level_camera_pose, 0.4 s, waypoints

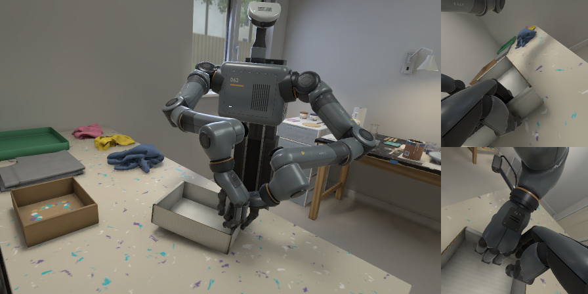R 45 393 618, -25 96 15, 80 29 -52, 25, tips 17 31 124, 26 72 127, 6 73 129, -14 63 121. L 89 453 668, -13 99 5, 92 14 -36, 3, tips 16 -36 122, 24 -56 123, 6 -56 123, -14 -57 120. Base. Camera 482, 2 31 95, 100 -7 0
R511598404475596515580529448025t500500500i500500500m500500500r500500500 L522613417487599505592514464003t500500500i500500500m500500500r500500500 B500500500

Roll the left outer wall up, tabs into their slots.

R505588410490599505582511443027t500494500i500498499m500497497r500505500 L522614417487599505592514464000t501484494i499508497m500504499r500501500
